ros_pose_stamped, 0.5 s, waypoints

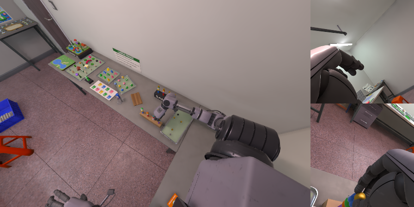R 346 -348 162, -1 -1 -100, 32 95 -1, 7, tips 15 37 124, 22 59 125, 5 58 125, -12 43 56, -28 40 51. L 443 257 383, 75 26 -61, -59 -17 -79, 96, tips 15 12 123, 26 -105 124, 5 -106 125, -16 -106 122, -40 -102 103. Base. Camera 197 -56 983, 28 -42 -87, -83 -55 0
right_pose: {position: {x: 0.3456, y: -0.3482, z: 0.1622}, orientation: {x: -0.161, y: -0.987, z: 0.004, w: 0.002}}
right_gripper: {position: 0.0073}
right_thumb: {thumb_x: 0.0146, thumb_y: 0.0365, thumb_z: 0.1241}
right_index: {index_x: 0.0215, index_y: 0.0593, index_z: 0.1250}
right_middle: {middle_x: 0.0050, middle_y: 0.0583, middle_z: 0.1252}
right_ring: {ring_x: -0.0118, ring_y: 0.0430, ring_z: 0.0558}
right_little: {little_x: -0.0277, little_y: 0.0400, little_z: 0.0506}
left_pose: {position: {x: 0.4434, y: 0.2571, z: 0.3835}, orientation: {x: -0.721, y: 0.533, z: -0.249, w: 0.365}}
left_gripper: {position: 0.0960}
left_thumb: {thumb_x: 0.0150, thumb_y: 0.0120, thumb_z: 0.1231}
left_index: {index_x: 0.0259, index_y: -0.1054, index_z: 0.1244}
left_middle: {middle_x: 0.0050, middle_y: -0.1062, middle_z: 0.1253}
left_ring: {ring_x: -0.0161, ring_y: -0.1063, ring_z: 0.1217}
left_little: {little_x: -0.0397, little_y: -0.1020, little_z: 0.1032}
base: {forward: 0.0000, left: 0.0000, turn_left: 0.000}

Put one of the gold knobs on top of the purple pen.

right_pose: {position: {x: 0.3458, y: -0.3444, z: 0.1608}, orientation: {x: -0.636, y: -0.771, z: 0.001, w: 0.002}}
right_gripper: {position: 0.0000}
right_thumb: {thumb_x: 0.0159, thumb_y: 0.0483, thumb_z: 0.1204}
right_index: {index_x: 0.0216, index_y: 0.0546, index_z: 0.1234}
right_middle: {middle_x: 0.0050, middle_y: 0.0533, middle_z: 0.1236}
right_ring: {ring_x: -0.0116, ring_y: 0.0428, ring_z: 0.0555}
right_little: {little_x: -0.0274, little_y: 0.0395, little_z: 0.0512}
left_pose: {position: {x: 0.4431, y: 0.2574, z: 0.3838}, orientation: {x: -0.722, y: 0.533, z: -0.249, w: 0.365}}
base: {forward: 0.0001, left: 0.0000, turn_left: 0.000}
